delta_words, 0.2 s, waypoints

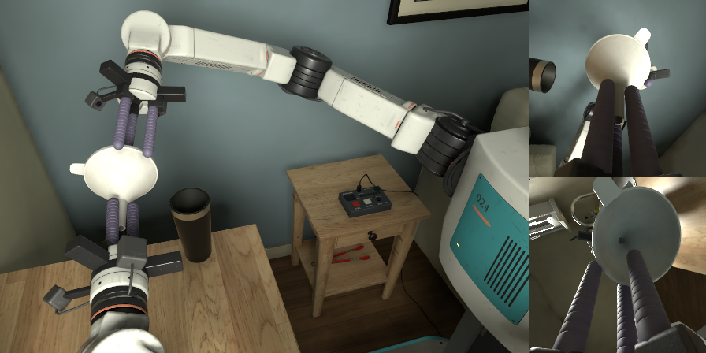R -215 376 522, 2 40 -92, -55 77 32, 36. L -216 420 430, -25 -3 97, -47 -87 -15, 16. Camera 740, 0 64 77, 100 0 0

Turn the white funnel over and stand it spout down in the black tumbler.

R right 2 down 3 near 11 tipaway 0 L right 0 close 16
